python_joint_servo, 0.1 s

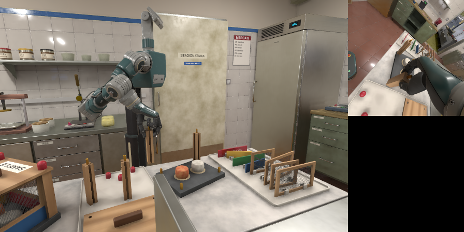R joints -27 40 47 112 83 -92 -56, 309 -420 192, 1 -1 -100, 70 71 1, 20, tips 17 28 124, 25 63 125, 9 63 125, -10 43 56, -22 42 51. Torso joints 892. Base. Camera 717 -1018 406, -43 88 -19, 90 44 -2
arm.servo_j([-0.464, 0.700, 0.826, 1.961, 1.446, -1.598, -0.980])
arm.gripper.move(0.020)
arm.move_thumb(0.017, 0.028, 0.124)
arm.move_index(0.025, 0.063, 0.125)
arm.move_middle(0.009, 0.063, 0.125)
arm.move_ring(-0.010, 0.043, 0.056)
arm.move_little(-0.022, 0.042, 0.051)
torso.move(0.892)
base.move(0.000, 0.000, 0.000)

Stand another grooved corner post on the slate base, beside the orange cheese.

arm.servo_j([-0.396, 0.774, 0.726, 1.885, 1.493, -1.617, -1.073])
arm.gripper.move(0.005)
arm.move_thumb(0.021, 0.063, 0.109)
arm.move_index(0.021, 0.045, 0.118)
arm.move_middle(0.006, 0.044, 0.116)
arm.move_little(-0.021, 0.041, 0.051)
